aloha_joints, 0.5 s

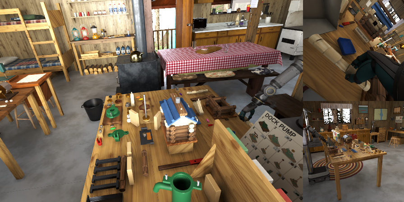R joints 130 43 69 143 -46 8 -26, 279 -213 880, 0 0 -100, 100 -1 0, 22, tips 12 21 104, 17 55 105, 3 56 105. Torso joints 579. Base. Camera 939 586 1545, -7 -87 -49, -99 12 -6
[2.264, 0.753, 1.207, 2.489, -0.809, 0.131, -0.462, 0.27, 0.012, 0.021, 0.104, 0.017, 0.055, 0.105, 0.003, 0.056, 0.105, 0.579, 0.000, 0.000, 0.000]

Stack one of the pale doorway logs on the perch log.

[2.324, 1.017, 1.401, 2.060, -0.736, 0.624, -0.650, 0.09, 0.015, 0.040, 0.099, 0.017, 0.041, 0.101, 0.004, 0.051, 0.103, 0.578, 0.000, 0.000, 0.000]
